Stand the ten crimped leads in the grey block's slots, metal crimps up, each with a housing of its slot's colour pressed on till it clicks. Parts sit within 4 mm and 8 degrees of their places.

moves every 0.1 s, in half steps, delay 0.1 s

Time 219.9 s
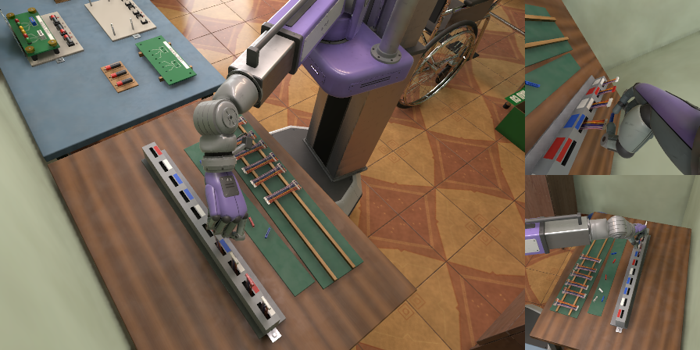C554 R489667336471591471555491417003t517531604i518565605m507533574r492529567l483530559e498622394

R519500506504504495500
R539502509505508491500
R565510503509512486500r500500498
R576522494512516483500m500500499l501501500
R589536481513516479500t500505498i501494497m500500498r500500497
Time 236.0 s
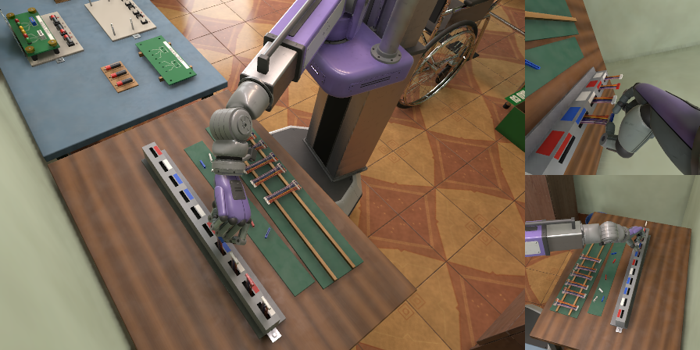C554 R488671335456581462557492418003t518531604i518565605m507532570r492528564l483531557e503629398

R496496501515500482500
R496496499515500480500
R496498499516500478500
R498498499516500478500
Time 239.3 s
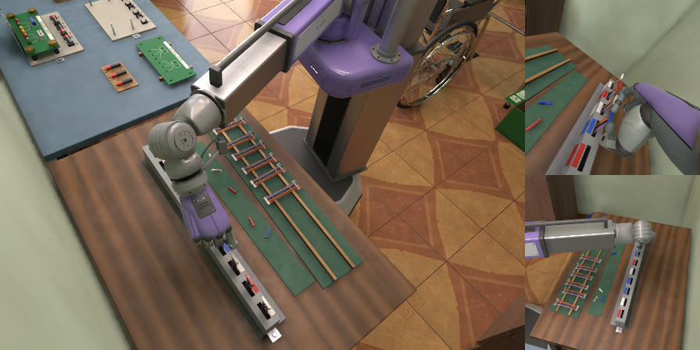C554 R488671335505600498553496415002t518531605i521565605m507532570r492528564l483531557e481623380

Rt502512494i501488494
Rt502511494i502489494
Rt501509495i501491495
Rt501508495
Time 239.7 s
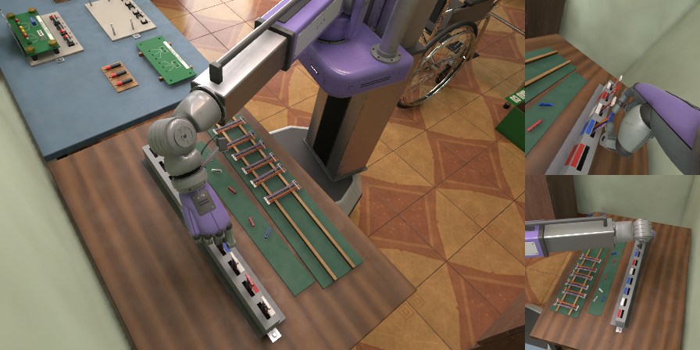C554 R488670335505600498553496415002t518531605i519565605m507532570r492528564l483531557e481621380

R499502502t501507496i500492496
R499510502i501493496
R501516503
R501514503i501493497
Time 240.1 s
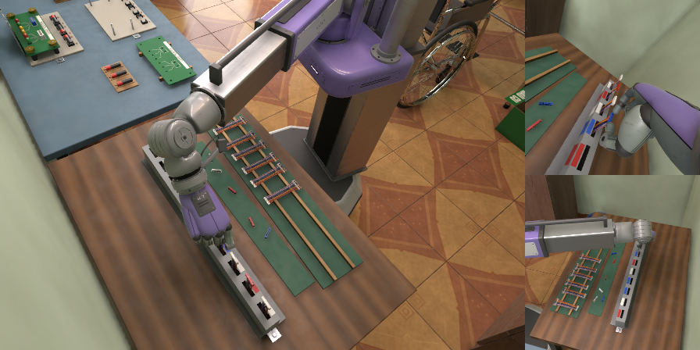C554 R488671335505600498553496415003t518530605i518564604m507532570r492528564l483531557e481622380

R501508503t500503499i500497499r500500499
Rt500500501i500500501r500500499
R501500503t500499500i500501500r499500500
Rr499500500
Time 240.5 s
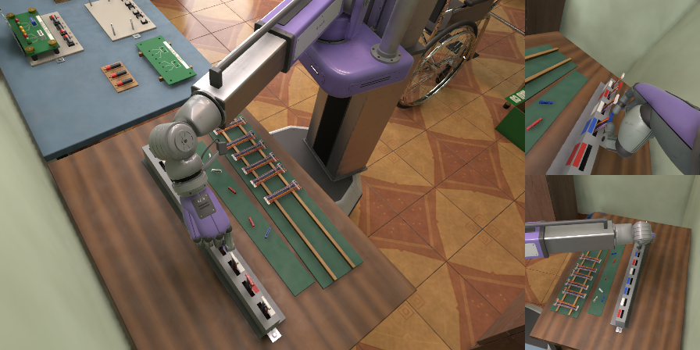C554 R488672335505600498553496415003t518530605i518564605m507532570r492528564l483531557e481623380

Rt500498500i500502500r500501500
Rt500498500r500500499
Rt500498500i499503501
hold
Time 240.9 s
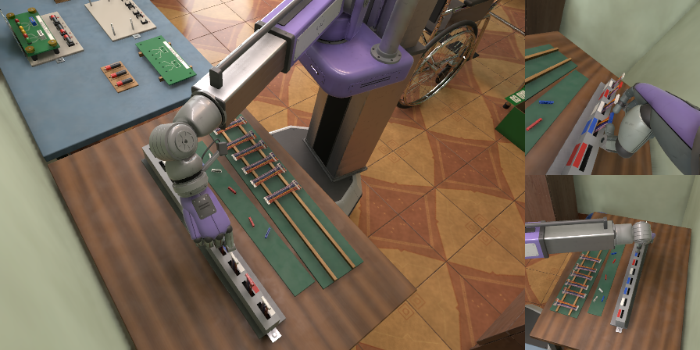C554 R488673335505600498553496415006t518528605i518566605m507532570r492529565l483531557e481624380

hold
Rm500500503r500500502l500500502
Rm500502508r500501505
Rt500500499m500502511r500501506l500501506
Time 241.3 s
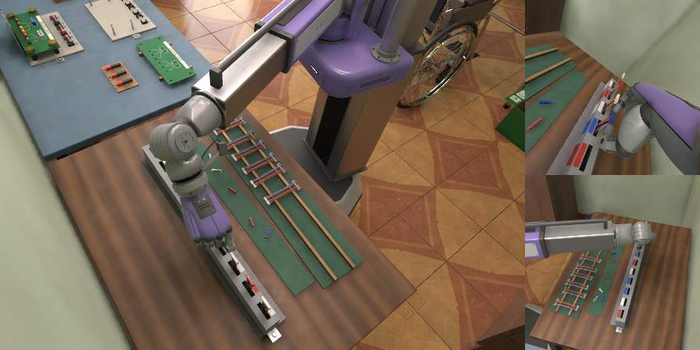C554 R488673335505600498553496415007t518528605i517568605m507532571r492528565l482531557e481624380

Rm500502511l501500508
Rm500502507r499502508l500501509
R499494502m500501504l500501507
R499486502m500501503r500501503
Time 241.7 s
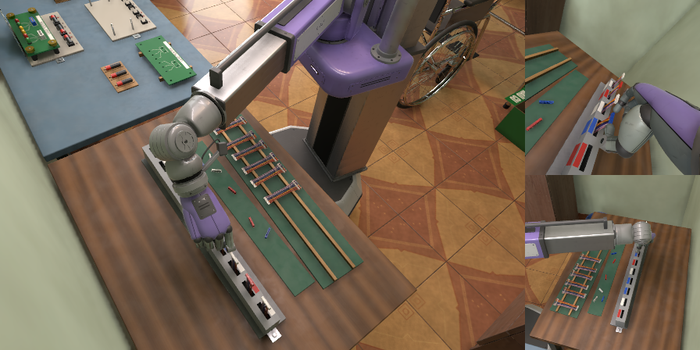C554 R488673335505600498553496415009t518528604i517568605m507534583r492530573l483531565e481624380

R504478506t499502500i500497500m500501503r500501502l500501503
R515478518501500496500i500498499m500501501r500500499l500501501
R529484533504500493500t499500500i500499500m500501501r500500501l500501502
R541494547508500490500t500499500i500499500r500500499
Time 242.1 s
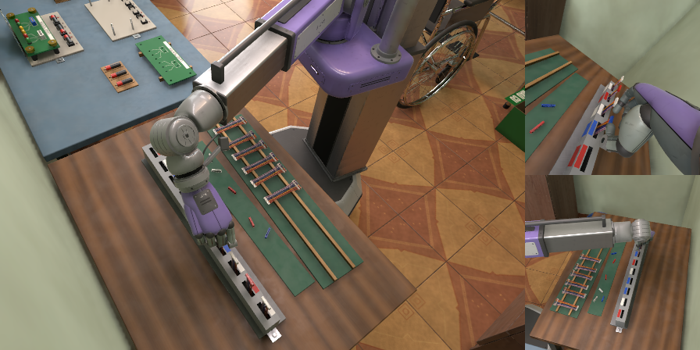C554 R489670336505600498553496415007t517529604i518567605m507536586r491531578l482532569e482621380

R552504559511498487500t500500499i500498499m500500499r500499498l501500500
R560516573511498485500t500501500i500499500m499500500r500500499l500500501
R565524583511498485500i500498499r500500499l501500500
R568532588511500485500t500500501i500500501r500500501l500500501
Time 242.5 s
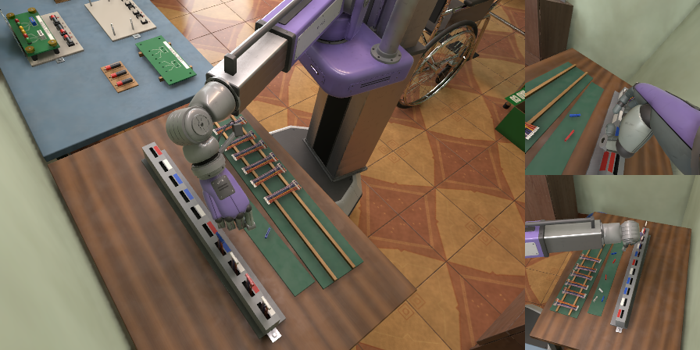C554 R499671347513599504553496415007t517529603i518565605m506536586r491531578l482532570e487622388

R566536585513498485500t500501500i500501500r499500500
R563540582513498485500i500501500r500500499
R557542576511498487500r500500499
R549542567511498487500i500499500
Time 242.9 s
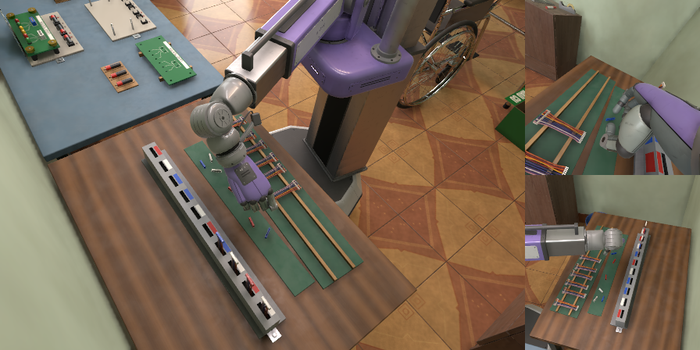C554 R513679365523596513554498416006t517530604i518566605m506536586r491531578l482532570e496629401

R542540558510498489500
R533538547510498489500
R526534536510498489500
R517532525510498489500
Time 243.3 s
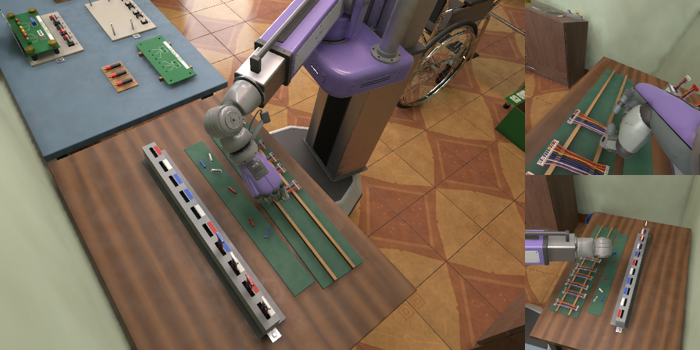C554 R521687376531593519554499416005t517530604i518565605m506536586r491531578l482532570e501637409

R508526513507500492500
R504516508504500495500
hold
hold
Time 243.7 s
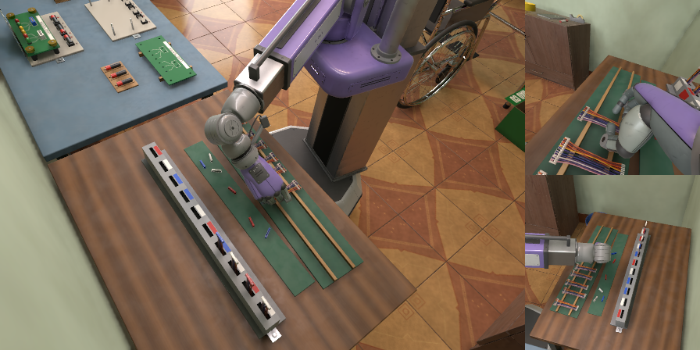C554 R523691378535591523555500416005t517530604i518565605m506536586r491531578l482532570e501643410

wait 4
R500510500
R500522500
R500526500
R499520502
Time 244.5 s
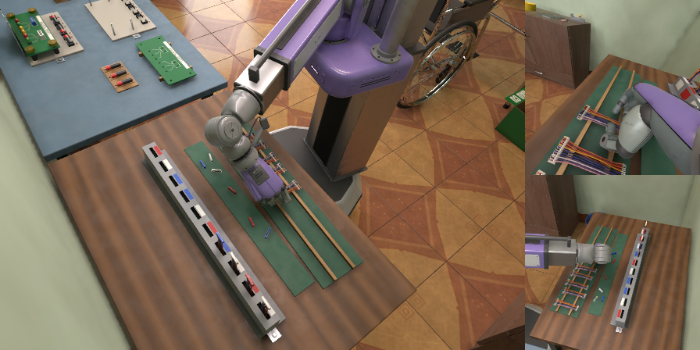C554 R523693378535591523555500416005t517530604i518565605m506536586r491531578l482532570e500644409

R499512502
R499506502
R499502502500498500500
hold
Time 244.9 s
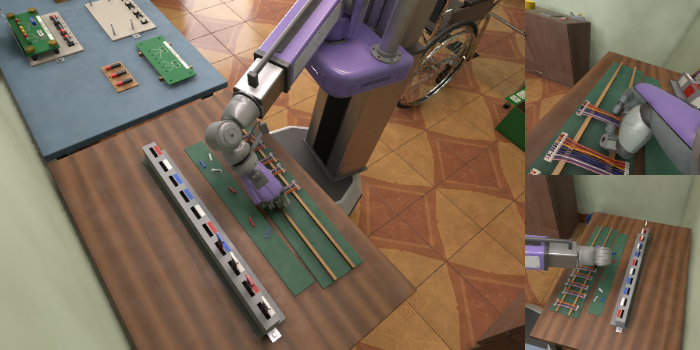C554 R523696378535591523555500416005t517530604i518565605m506536586r491531578l482532570e500647409

Rt500503500i500497499
Rt500505500i500495499
Ri501495499
Rt500501500i500500501
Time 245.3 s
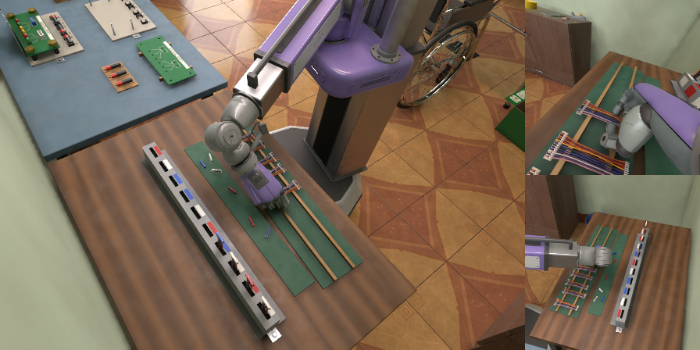C554 R523697378535591524556500417002t517532604i518563604m506536586r491531578l482532570e500647409

Rt501500499i500499500m500500499r500499498l501500499
Rm501499497r500499496l501500498
Rt500501499i500498499l501500497
Rm500499497r500499496
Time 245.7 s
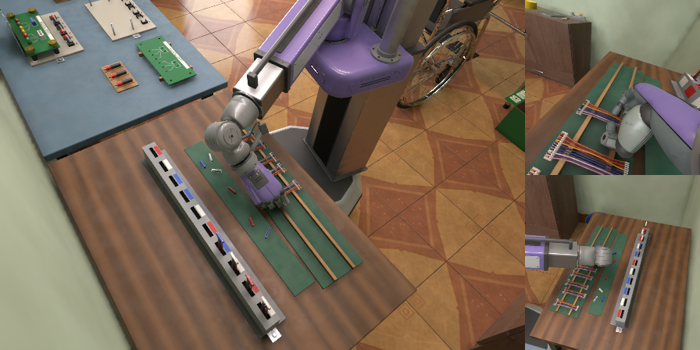C554 R523696378535591524556500417001t518533604i519561604m506536585r491531577l482532569e500647409

hold
hold
R499488502l501500500
R499474502497500501500m500500499
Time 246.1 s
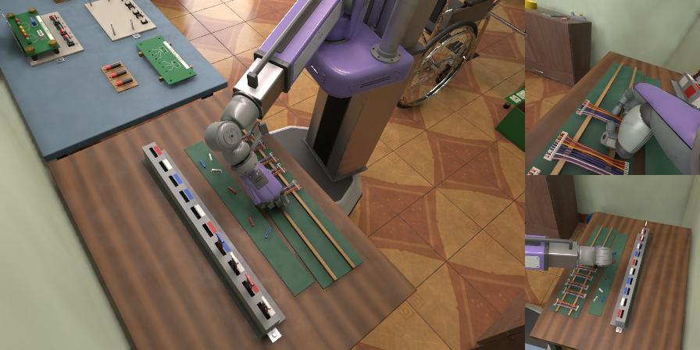C554 R523696378535591524556500417000t518533604i518561604m506535582r491530574l482532566e500647409

R498456499492500510500
R495446496487498521500
R491440495482498530500
R486440491478496533500
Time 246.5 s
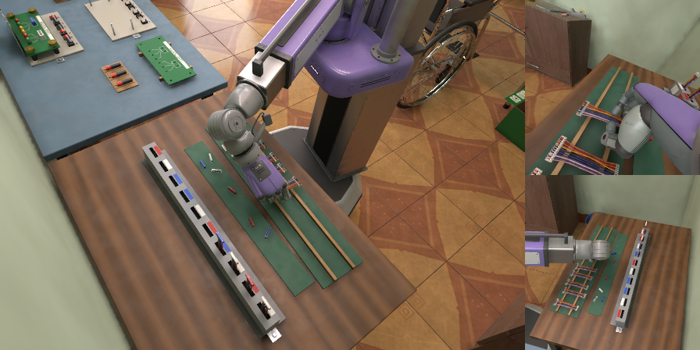C554 R522690378529594520556500417000t517533604i518561604m506535582r491530574l482531566e502640410

R481442487476496534500
R477446482476496534500
R473452480476498534500
R468456477476498534500
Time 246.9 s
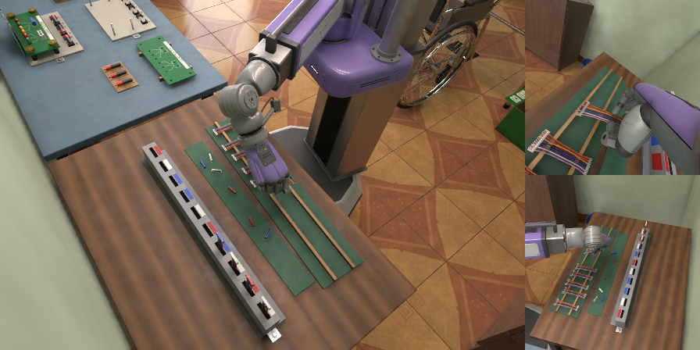C554 R518679374507600506558501418000t517533604i518561604m506535581r491530574l482531566e508628414

R464460475476496534500
R461464472476496534500
R459470472476496534500
R458474469474498533500
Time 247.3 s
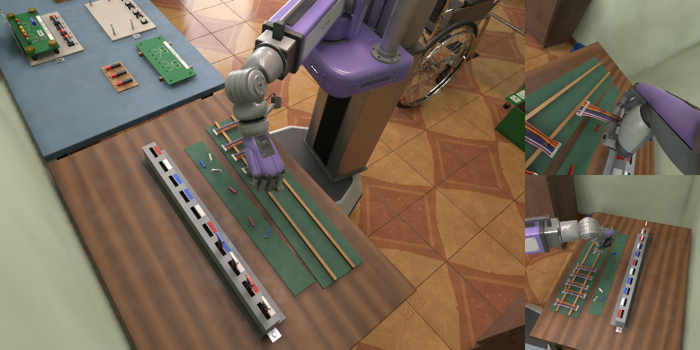C554 R510671368482598488559501420000t517533604i518561604m506535581r491530574l482531566e511621416

R456478468474498533500
R456482468474498533500
R454488468474498533500
R452492467474498533500
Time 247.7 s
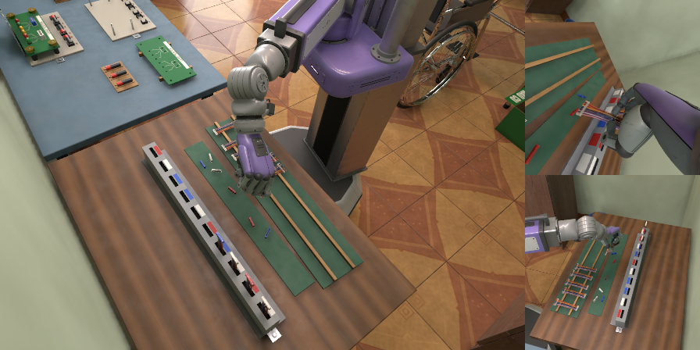C554 R500666361462588472561501420000t517533604i518561604m506535581r491530574l482531566e512620417

R452496467475496532500
R454498468475496532500
R454504468474498533500
R455506470474498533500
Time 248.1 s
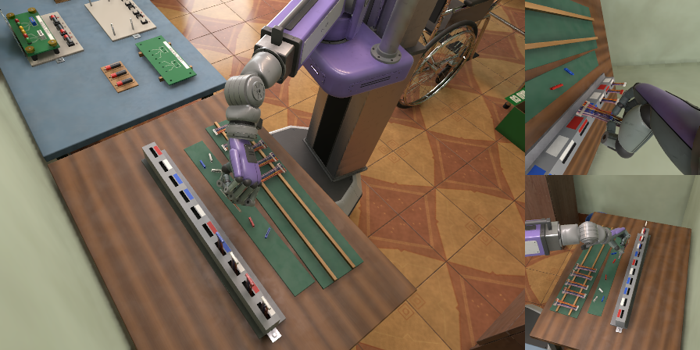C554 R490665353445572458562501422000t517533604i518561604m506535581r491530574l482531566e511625417

R459512472475498532500
R462514475475498530500
R468514481479498525500
R475512487483498520500
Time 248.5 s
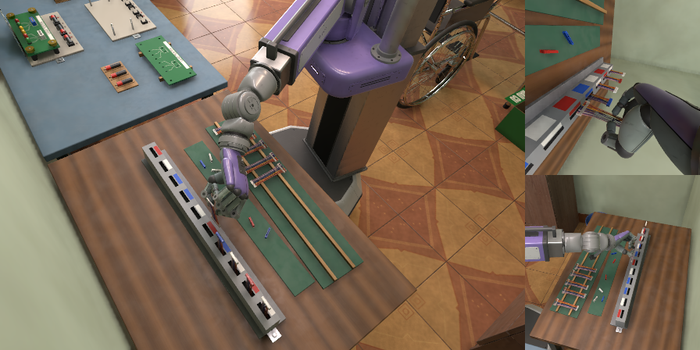C554 R483667348434554448563501422000t517533604i518561604m506535581r491530574l482531566e509633416

R487506494490500511500
hold
R501498503499500502500
hold
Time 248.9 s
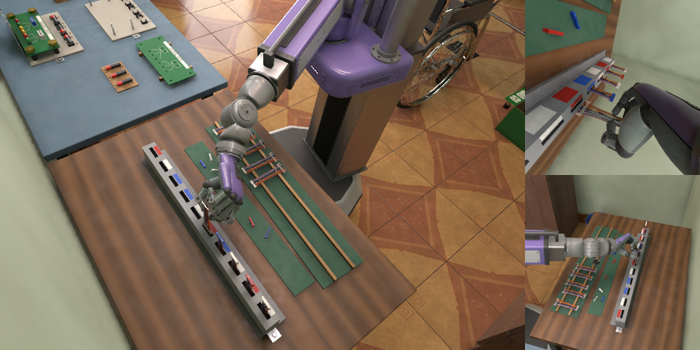C554 R480668345430544444563501422000t517533604i518561604m506535581r491530574l482531566e508639416

R499498502
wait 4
R499502502501506498500
R499506502499512496500
R501510503499510496500
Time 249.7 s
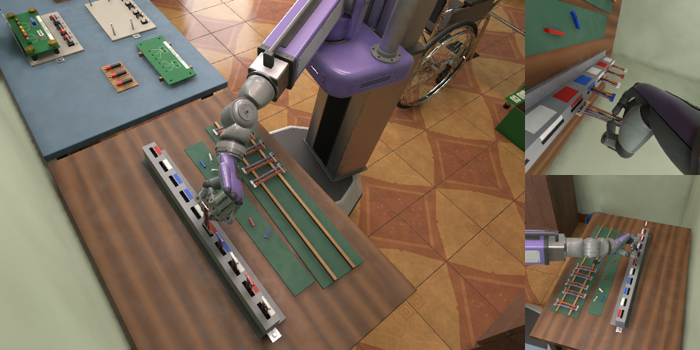C554 R479668345429544444562501422000t517533604i518561604m506535581r491530574l482531566e508639416

R501512503
R501512503
R499508502
hold
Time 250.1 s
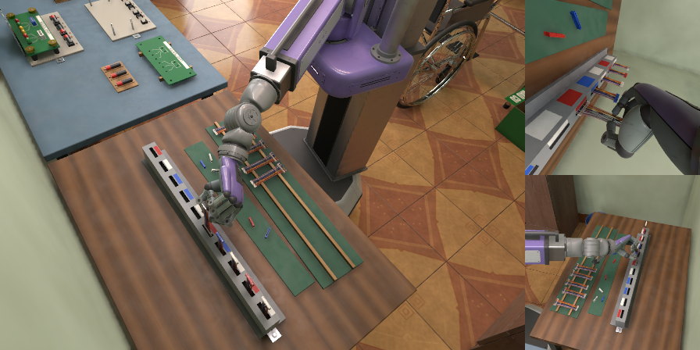C554 R480671346428545447559500419000t517533604i518561604m506535581r491530574l482531566e510641415

R499500502
hold
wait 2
R499508502
R499520502
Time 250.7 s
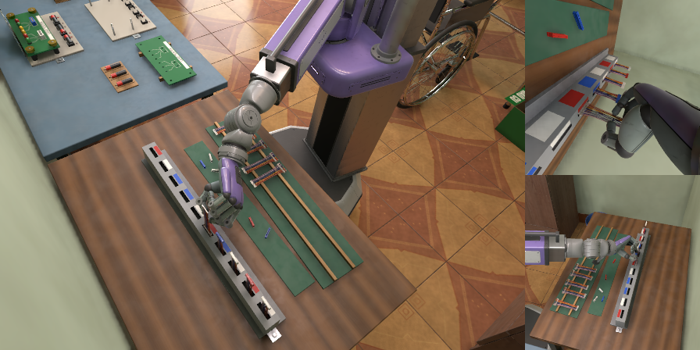C554 R480672346428545447559500419000t517533604i518561604m506535581r491530574l482531566e510641415

R501530503
R501536503
R501532503499500502500
R501528503
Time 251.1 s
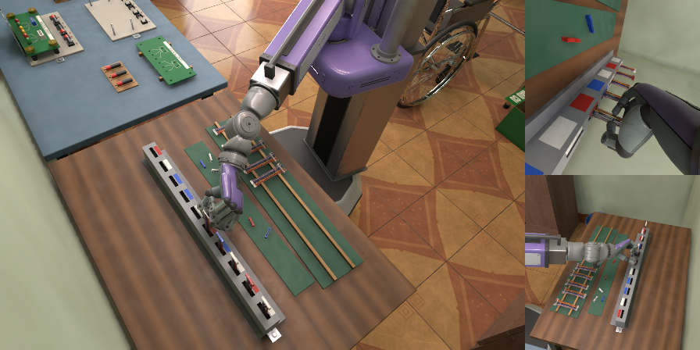C554 R480678346428545447559500419000t517533604i518561604m506535581r491530574l482531566e510645415

R501518503497500501500
R501512503497500501500t500501500i500499500
R501504504499500502500
Rt500499500i500501500r500500501l501500500
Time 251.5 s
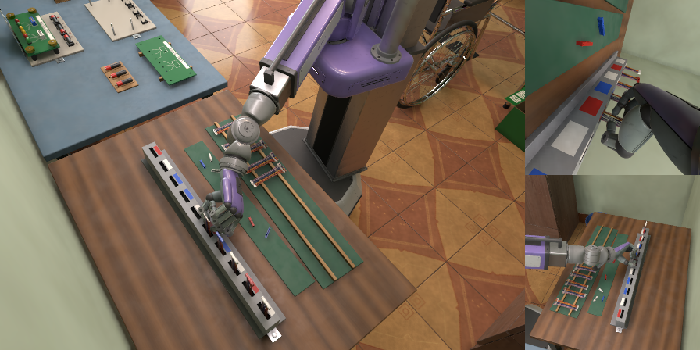C554 R480682346427544447559499419000t517533604i518561605m506535581r491530574l482531566e510650415

R499498502r500499500l499500500
Rt500498500i500501500r500500499l500500501
Rt500496500i499504500m500500502r500501501l500500502
Rt500495500i499506501m500501503r500501502l500501502
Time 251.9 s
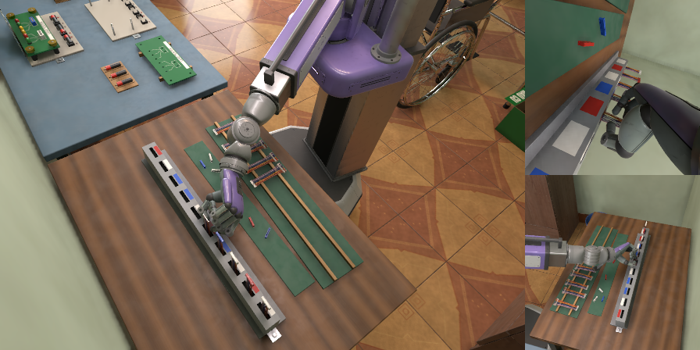C554 R480682346427543447559500419002t517532604i518562604m506535582r492530574l482531566e510650415

Rm500501503r500501503l500501502
Rm500501503l500501502
Rl500501503
hold
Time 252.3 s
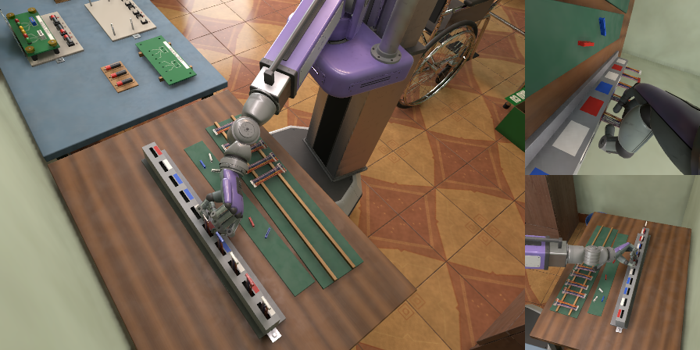C554 R480682346427543447559500419009t517527604i518568605m506536585r492531577l482532569e510650415

Rm500500501
hold
hold
R509496509
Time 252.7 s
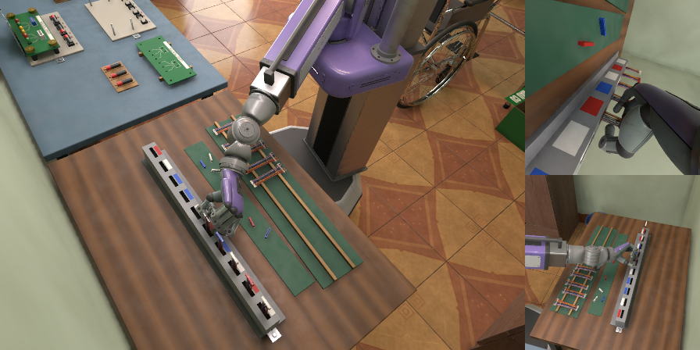C554 R480682346427543447559500419010t517527604i518568605m506536587r492531578l481533570e510650415

R520492517501500498500i500501500
R528488522504502493500
R533486522509502486500
R535488522514504477500
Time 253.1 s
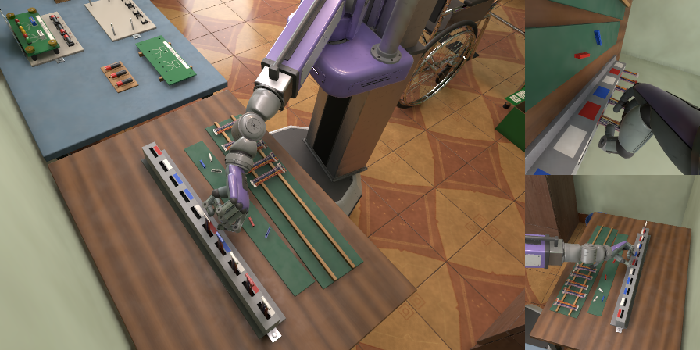C554 R484680349428546448558500419010t517527604i518569605m506536587r492531578l481533570e513648418

R535492522518506470500
R534496520522508467500
R534500518522508465500
R532502517520508465500
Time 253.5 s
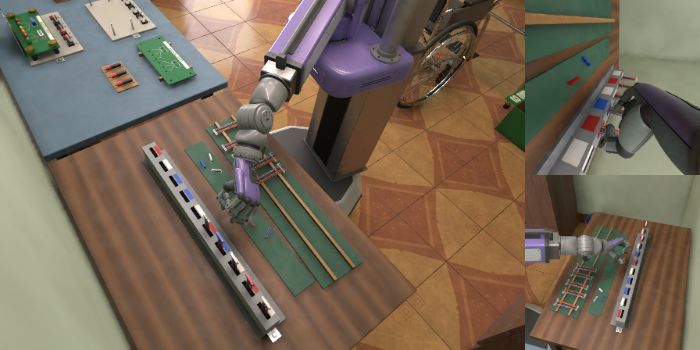C554 R491680353437565458555499417010t517527604i518569605m506536587r492531578l481533570e516641418

R530504516520508465500
R529508514520508465500
R530512512518508466500
R528514511516508465500
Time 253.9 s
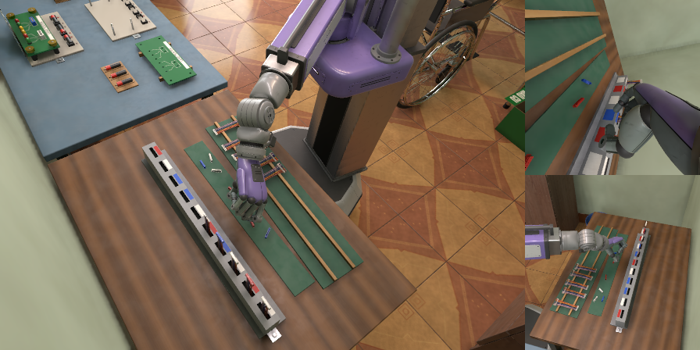C554 R497682356452583471550499414010t517527604i518569605m506536587r492531578l481533570e516636416

R524516510516508463500
R521518507516508463500
R517520506516508463500
R513522504516506463500
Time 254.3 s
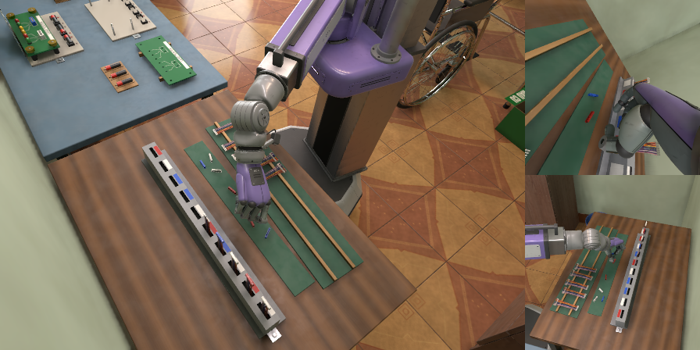C554 R503686358472594482545497411010t517527604i518569605m506536587r492531578l481533570e513635413

R509522503516506463500
R505522504514508465500
R501520503513508466500
R499512502508506477500
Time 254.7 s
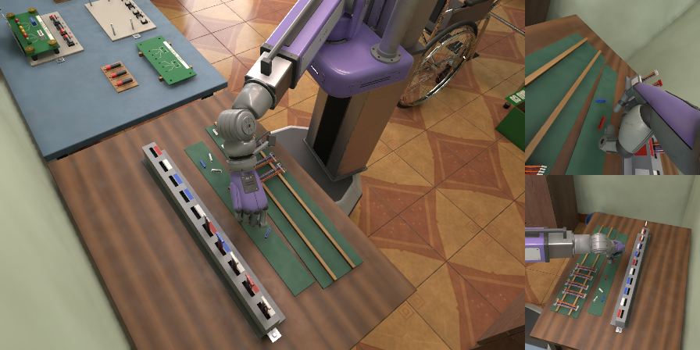C554 R505691359495600493539496408010t517527604i518569605m506536587r492531578l481533570e507638408

hold
hold
hold
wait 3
R500510500
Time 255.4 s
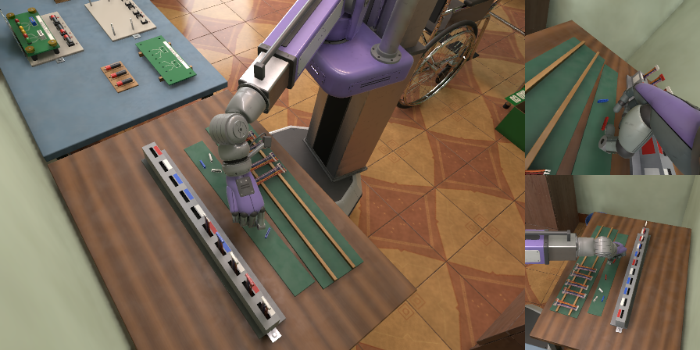C554 R506692359502600496538496407010t517527604i518569605m506536587r492531578l481533570e503640407

R500522500
R499528502
R501522503
R499512502
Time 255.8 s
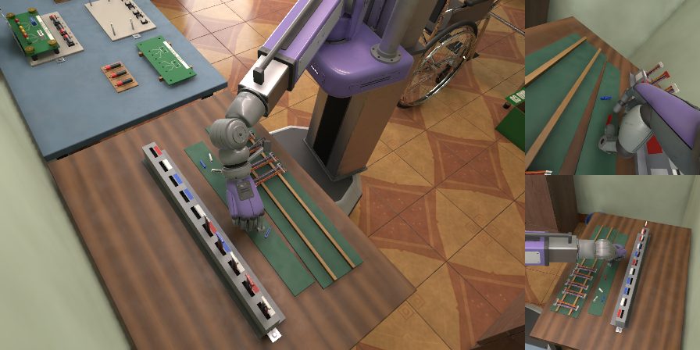C554 R506696358501600496538496407010t517527604i518569605m506536587r492531578l481533570e503643407

R499506502
R499502502
hold
Rt500502500i500498500
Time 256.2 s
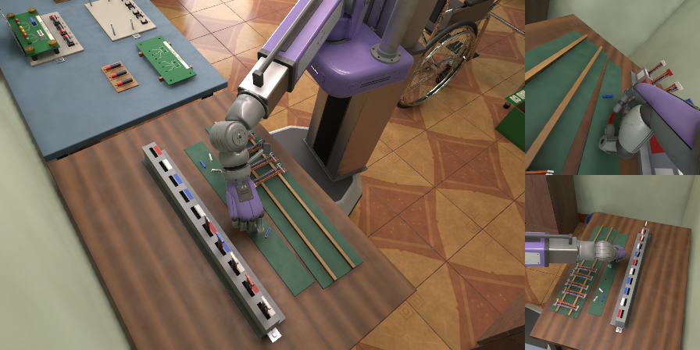C554 R506698358502600496538496407010t517527604i518569605m506536587r492531578l481533570e503644407

Rt500505500i500495499
Rt500503499i500497499m500500499r500500499l501500499
Rt500499500i500499500m500501500r499500500l501500500
Rt500499499i500498499m500500499r500500499
Rt500501499i500497499m500499496r500499496l501499497
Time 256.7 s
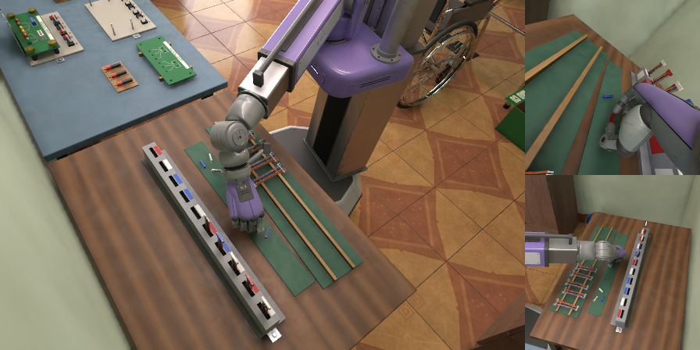C554 R506698358502600496538496407006t517530604i518566605m506536586r491531578l482532570e503644407

Rt500503499m500498496
Ri500497499m500498496r500499496l501499496
Rm500498496r500499496l501499496
Rm500499496r500499496
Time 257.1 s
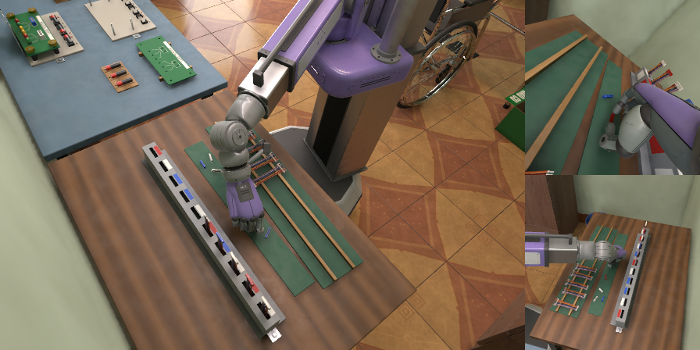C554 R506698358502600496538496407005t517530604i518565604m507535583r492530575l482532567e503644407

R499498502m500499496r500499496l501500497
Rm500499497r500500496
hold
hold
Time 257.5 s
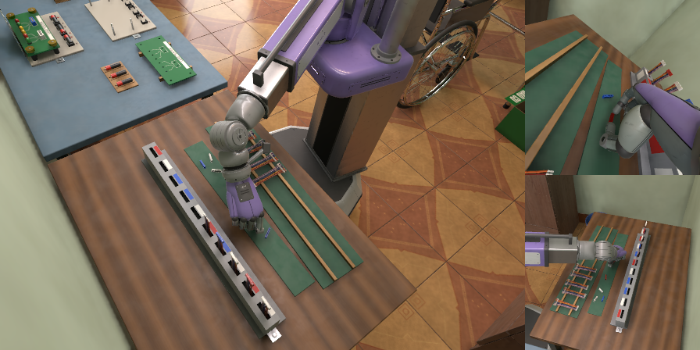C554 R506698358502600496538496407003t518530604i518565605m507533577r492529570l483531562e503644407

R501494503t500504498i501494497m500500499r500500497l501500500
R501488503t501508497i502491496m500500497r500500496l501500499
R500474500499498502500m500500497l501500498
R498458499499498504500t501509496i502490495m500500496r500500496l501500497
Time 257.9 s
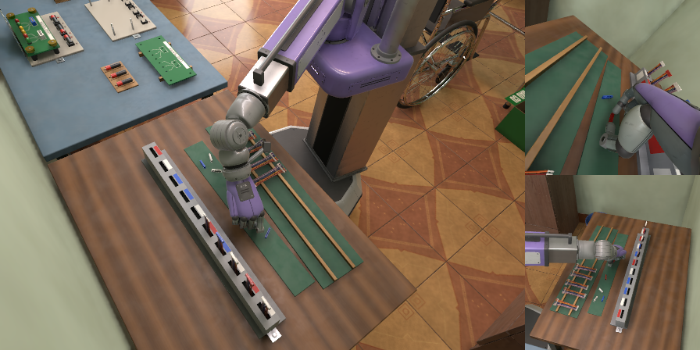C554 R506697359501600496538496407003t518530604i518565605m507533575r492529568l483531560e503643407

R492440499496496507500t500509496m500500496r500500496
R486428497492496510500i501491496
R475416494490492516500
R464412488489492520500t500508496
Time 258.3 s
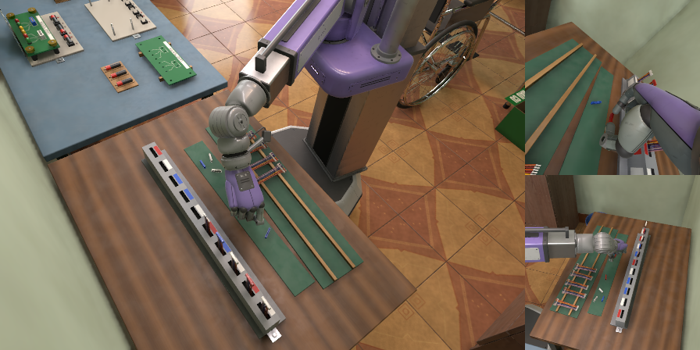C554 R504685358496600493540495409003t518530604i518564605m507533571r492529565l483531557e503635407

R451418482487490521500t500507496i501492496r499500498
R444428477485490520500
R441446476485490520500t500506497m500500499
R442462477487490519500i501493497
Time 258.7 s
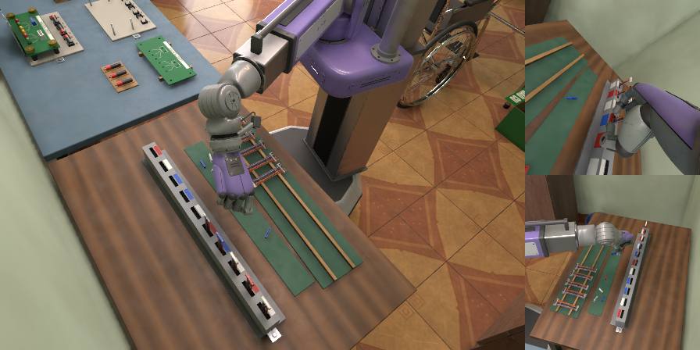C554 R494670353484597483547493412003t518530604i518565605m507533570r492529564l483531557e500623406

R448478478487492519500
R456490479488492517500
R467500485489494513500
R477506488490494511500
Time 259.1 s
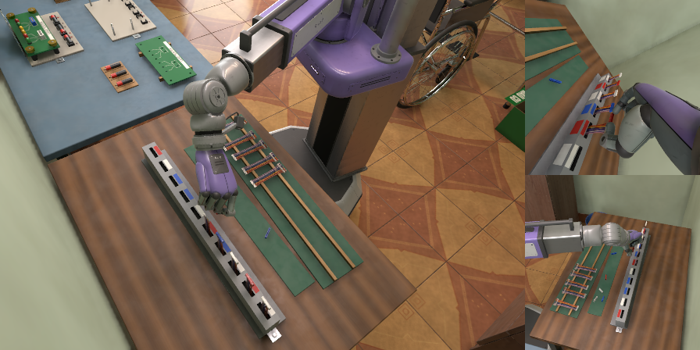C554 R484666348474593475553492416003t518530604i518565605m507533570r492529564l483531557e494620404

R487504494
hold
hold
hold
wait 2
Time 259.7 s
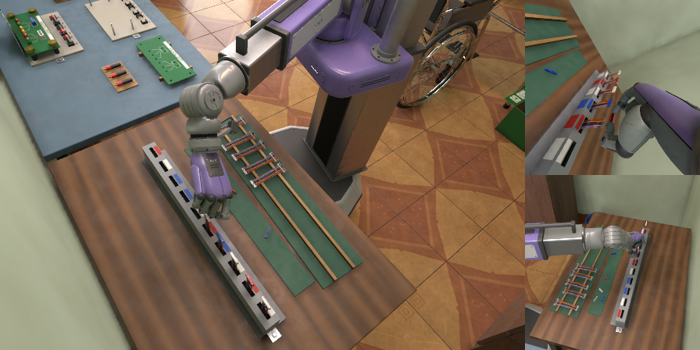C554 R481667347471591471555491417003t518530604i518565605m507533570r492529564l483531557e492622404

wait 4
R501502504496500507500
R501506504490500516500
R503508505487500521500
R503508505485500520500
R503512505481498525500
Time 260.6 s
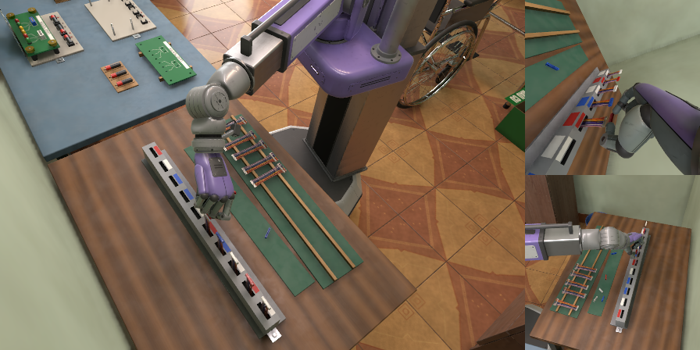C554 R481668347464587467556492417003t518530604i518565605m507533570r492529564l483531557e495625406

R501514503480500527500
R499510502485500520500
R497504501492500510500
R496500501
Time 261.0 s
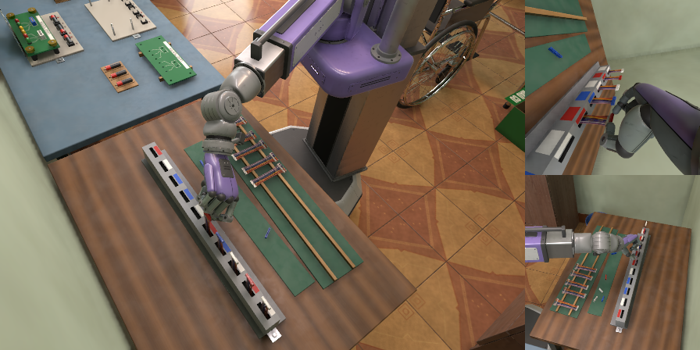C554 R481670347451576457557491419003t518530604i518565605m507533570r492529564l483531557e500630411

hold
R498498499
R500498500
hold
